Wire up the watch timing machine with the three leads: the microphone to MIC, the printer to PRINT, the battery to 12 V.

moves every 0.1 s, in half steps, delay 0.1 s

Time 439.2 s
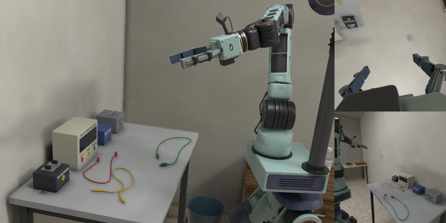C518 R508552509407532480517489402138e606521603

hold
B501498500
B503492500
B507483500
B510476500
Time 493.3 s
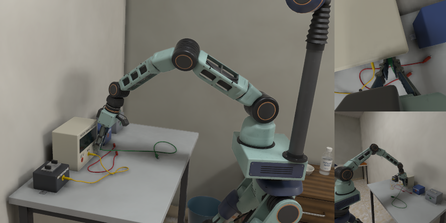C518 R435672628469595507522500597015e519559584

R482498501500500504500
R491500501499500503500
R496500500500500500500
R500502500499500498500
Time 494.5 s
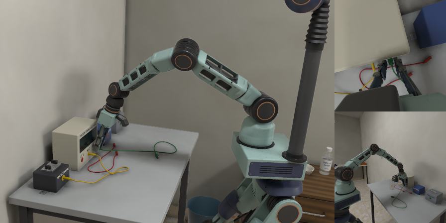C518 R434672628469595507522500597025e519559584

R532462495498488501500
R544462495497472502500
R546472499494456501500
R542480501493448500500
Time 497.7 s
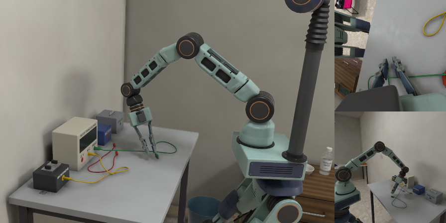C518 R492673628537589472410528468018e525554615

hold
R500508507500496500500
R498518513500492500500
R497524511500492500500
R500524507
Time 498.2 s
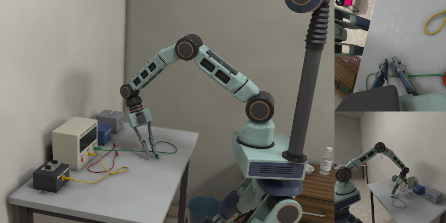C518 R492675630538589474411528464018e524556615

R509516507501498502500
R519506509
R528500512
R529498513
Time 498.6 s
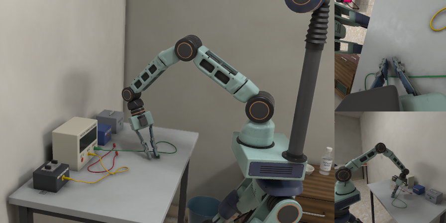C518 R495678631538589475411528463018e524557616

R525500515500498500500
R522500517499496498500
R519500517500496500500
R518500515500494500500e503494498
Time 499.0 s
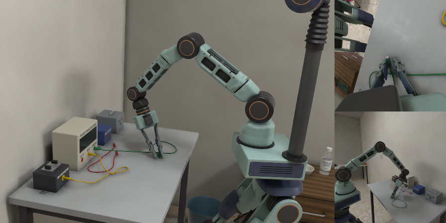C518 R500678635539589475412528461018e526555618

R514500512498494508500
R511502510493496516500
R510502508488496523500
R509504507487496526497
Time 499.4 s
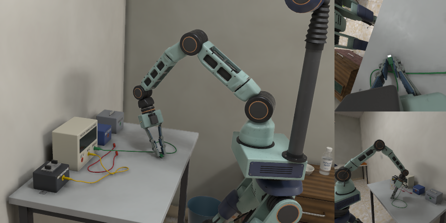C518 R503678637534590474412521458018e529552620

R508502505490498522500
R506502503490500518500
R503502501494500510500e523492528
hold
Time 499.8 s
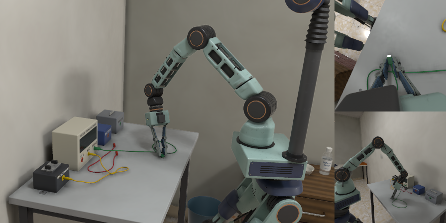C518 R504679638519592467411502455016e537547627

hold
hold
R500506500
R500510500
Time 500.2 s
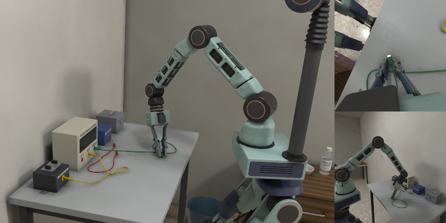C518 R504679638518593466411501455016e538546629

R500512500
R500514500
R500516500500500500492
R500516500500500500492
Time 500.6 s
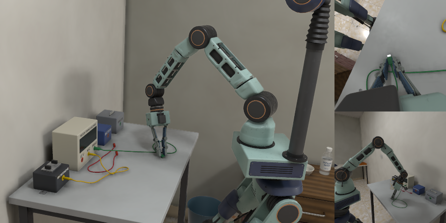C518 R505679638517593466411500455016e538547629

R500516500500500500492
hold
hold
hold
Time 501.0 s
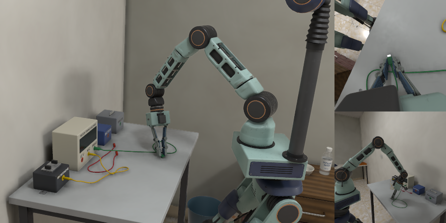C518 R505679638517592466411500455015e538547629

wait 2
R498490501500502500500
R495464508500508500500
R489442520500522500500
R482438536500538500500
R476456546499548498500
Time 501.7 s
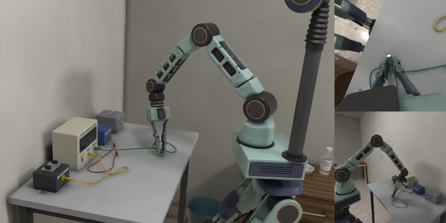C518 R503673640514593465407500463015e541543629

R474476550500552500500
R472486551500554500500
R471490554500554500500
R470494552500554500500
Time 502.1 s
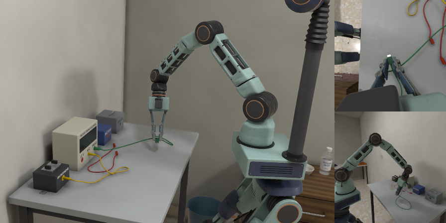C518 R498665651501593462400501501015e545542632

R470496555501554502500
R471496554501554502500
R473496553501554502500
R472498556501554502500
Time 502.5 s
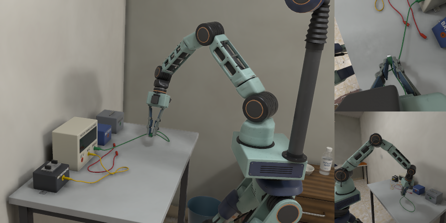C518 R491664663485593465409501541015e546544635

R470498555500554500500
R471498554500554500500e489508497
R471500554502554499500
R471498554502554499500
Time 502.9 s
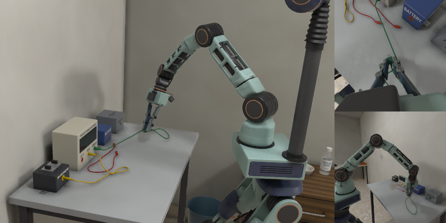C518 R486664673474593472429501571015e545545636

R472498556503554501500
R471500554501554502500
R471502554500554500500
R470504552500554500500
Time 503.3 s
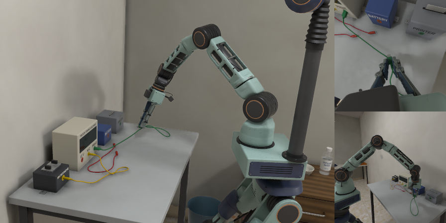C518 R479664686465593486464501593015e542547635

R468502552502552499500
R464506556502550499500
R457512558501544502500
R457522549501530502500
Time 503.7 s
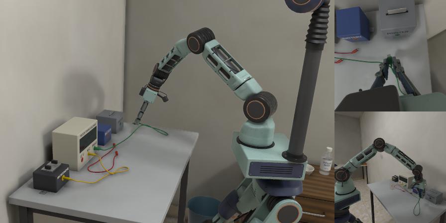C518 R471665699464593502509501600015e536553634

R459524533
R467522519501502502500
R477518511
R486512504
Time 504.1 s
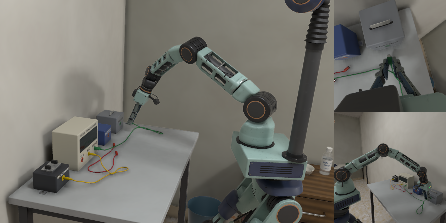C518 R463669707464593507522501598015e530563637

R492506502
R494502501
R497504502
hold
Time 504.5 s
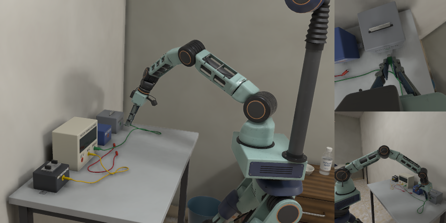C518 R460671708464593508522501598015e529565638

hold
hold
R492500502
R486500504
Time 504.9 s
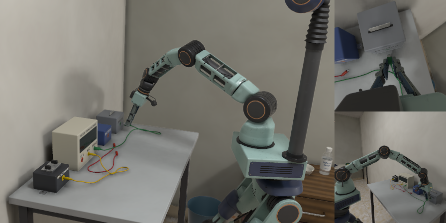C518 R460671708464593508522501598015e529566638

R483500503
R487500501500502500500
R488502503
R488500503
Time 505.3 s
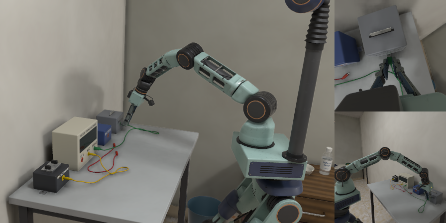C518 R457672709464593508522501597015e527568638

R490500503
R491500501
R491500501
hold
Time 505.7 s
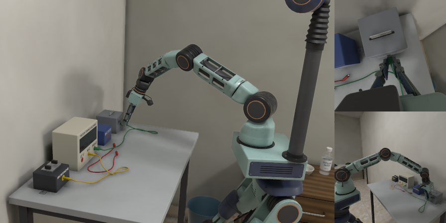C518 R456672709464593508523501597015e527570638

hold
R488500500
R484500500502498503500
R481500500
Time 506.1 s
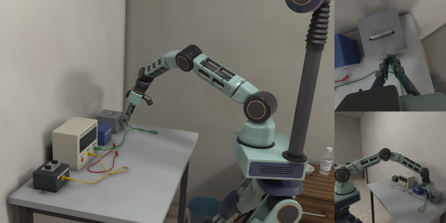C518 R455672709465593508523501597015e527571639

R477500500501500506500
R474498499
R471498498502498508500
R471498498
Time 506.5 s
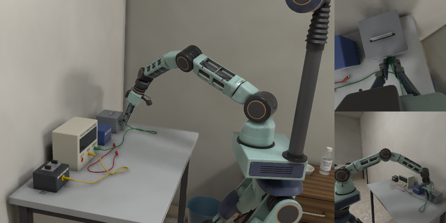C518 R454672710464593508523500597015e526571639

R468496498
hold
R468498498
hold
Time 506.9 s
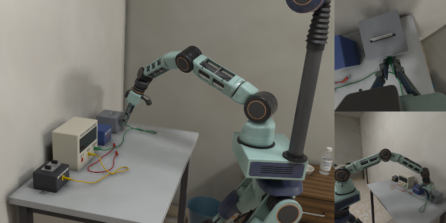C518 R454672710464593508522500598015e526572639

hold
R478500499501500506500
R488502500499500503500
R496502500e495502496
R500504500500500500500e496500493
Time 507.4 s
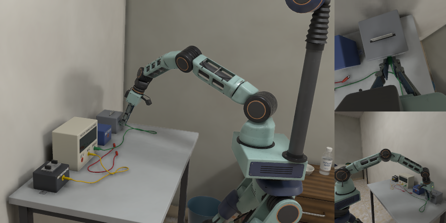C518 R454672710464593508522501597015e526572639

R502504499
hold
hold
R497504499500500500510
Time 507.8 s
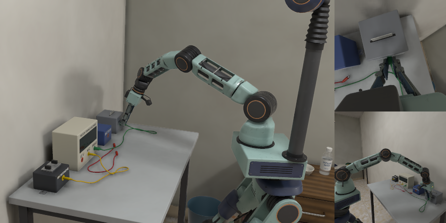C518 R454672710464593508522500597015e526572638

R496504500
hold
R502498499
R516482488500502500500
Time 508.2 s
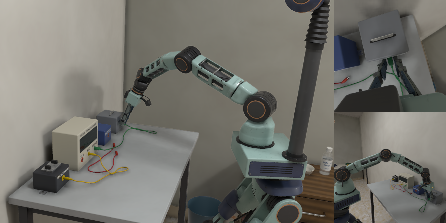C518 R453672710464593508522500597025e525572638

R531466475500508500500
R539460452501524502500
R541466427502540503500
R533478413503550505500
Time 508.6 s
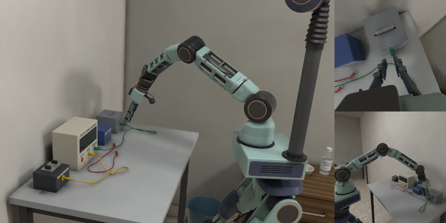C518 R460665702464592513535500594025e528561631

R518488413503554505492
R499496412502556503500
R486500409503556501500e461518356
R474502413503556501500e454548344
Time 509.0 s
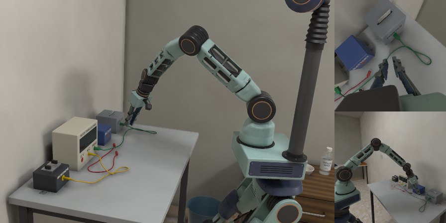C518 R463663682469590529569500572017e527548607

R463502417504556502500
R454502422506554503500
R455504427507552500500
R454510439504542500500
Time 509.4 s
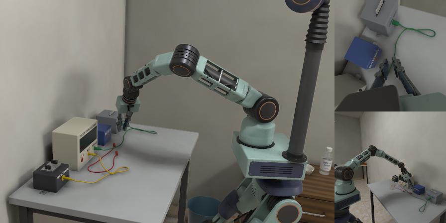C518 R456663667481589542591500542017e519562575

R459520459503530501500
R473534486501518502500
R485542506501508502500
R495538515
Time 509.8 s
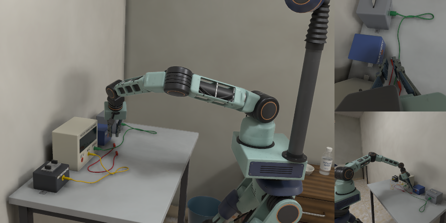C518 R447668658492587548598499518017e514579565

R498528513
R499518510
R499510505
R499506503
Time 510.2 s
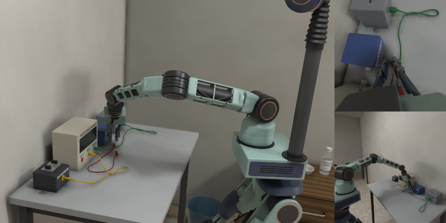C518 R447674660492587548598499518017e512584568

hold
hold
hold
R503512494500496500500
R506524487500494500500
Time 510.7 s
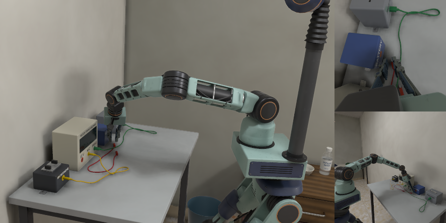C518 R447674660492587548598499518017e512584569

R506528490
R502524496
R501514495
R503506489
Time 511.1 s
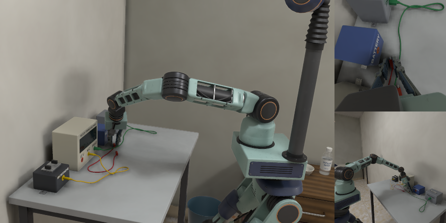C518 R448679659491587548598499521017e512585567

R504508486
R503508489499500498483e501510490
hold
hold
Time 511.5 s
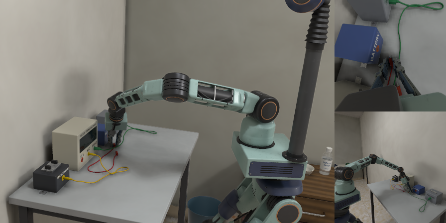C518 R448679657490587548598499521017e512586565

R503508498
hold
hold
hold
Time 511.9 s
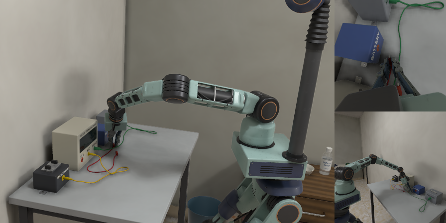C518 R448679657490587548598499521010e512586565

hold
R504490500497494499500
R504474500497484499500
R504470502500468500500
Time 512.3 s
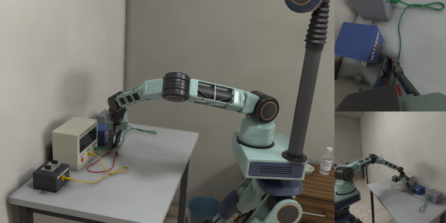C518 R448678657489587547597499525010e513584565

R505478504500452500500
R505484509500446500500
R508486509500446500500
R507488508500444500500
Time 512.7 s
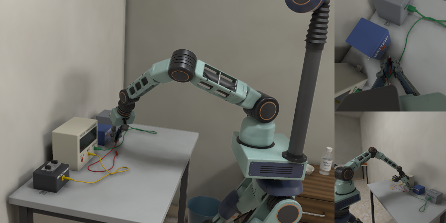C518 R449674658475587542585499552010e517567573

R507488508500444500500
R508488509497444499500
R510490508497446499500
R510490508498446501500
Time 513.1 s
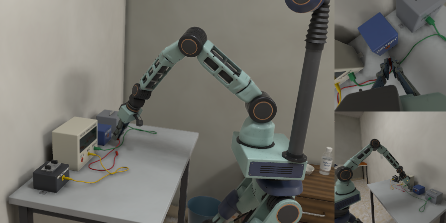C518 R451671660459587526552500585010e526549599

R508490509498452501500
R511492514498466501500
R511496519500482500500
R501504518500492500500
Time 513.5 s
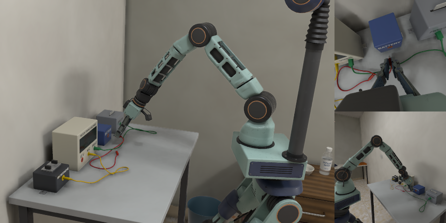C518 R453669662453587512526500597010e537544622

R488512512
R485514506
R490508503
R494502501
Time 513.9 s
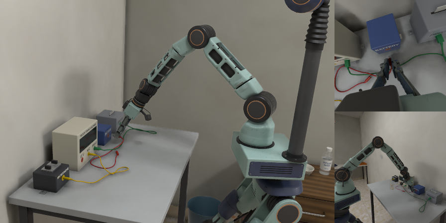C518 R451671665452587511522500597010e537546626

R497502502
hold
R500502500
hold
hold
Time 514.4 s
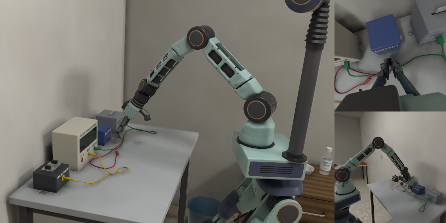C518 R451672665452587511522500597010e536547626

R492500502
R483500503
R483502503e483510487
R486502504
R488500503
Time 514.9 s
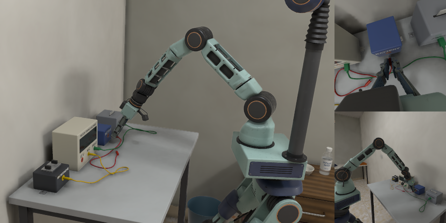C518 R448672666452587511523500597010e533549624

R488500503
R489500502
R490500503
R492498502
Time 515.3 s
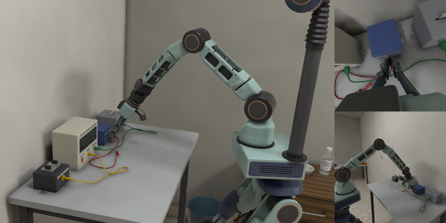C518 R446672666452587511523500597010e531550623

hold
hold
R488500503
R482500501502500503500
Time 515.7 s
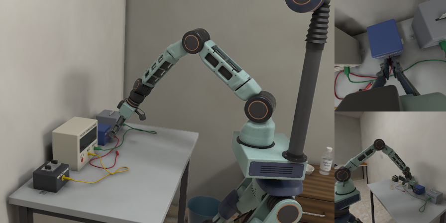C518 R445672667453588511523500597010e531550623

R476498503503500505500
R472498503502500508500
R470498504
R470494504501498506500
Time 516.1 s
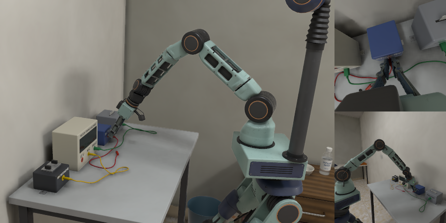C518 R444672667452587511523500597010e531551623

R470494504
hold
R473494502
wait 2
R482496501502500503500
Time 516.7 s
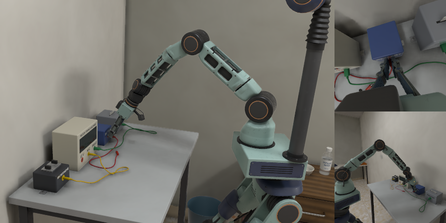C518 R444672667452587511522500597010e530552623

R491498501501500502500
R497500499500500500500
R502502499
hold
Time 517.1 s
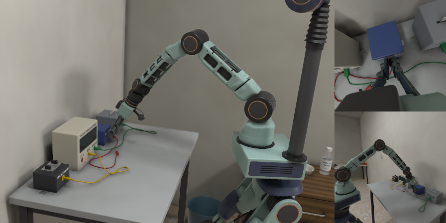C518 R444672667453588511522500597010e530551622

R502502499
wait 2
R499502498
R496500500500500500510
R496500500500500500506
hold
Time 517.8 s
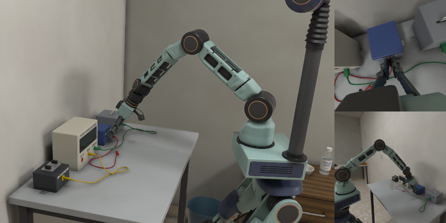C518 R444672667452587511522500597010e530551623

hold
R496500498
R502502496
R510504497
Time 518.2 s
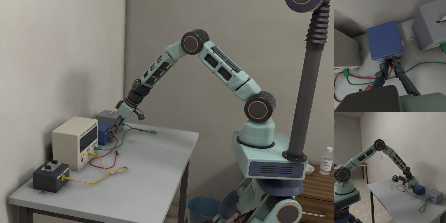C518 R444672667453587511522500597016e530551623

R520504498
R526504496
R525504495
R520504495
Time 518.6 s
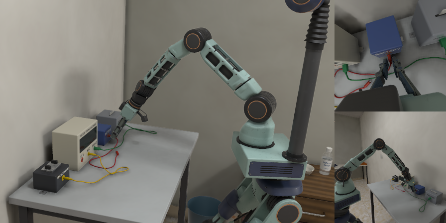C518 R448673666452587511522500597016e533550625

R516504495
R513502499
hold
R503502498
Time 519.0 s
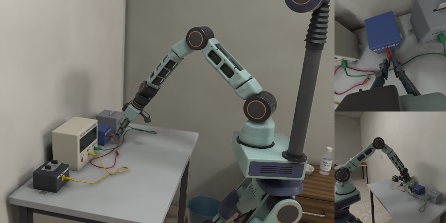C518 R451674665452587511522500597016e535548627

hold
R500500500500500500492
hold
hold
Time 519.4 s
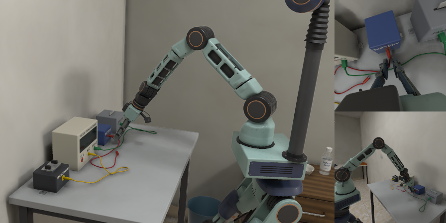C518 R451674665452587511522500597012e536548627

hold
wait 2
R496500500
R491500501
R487500501501500502500
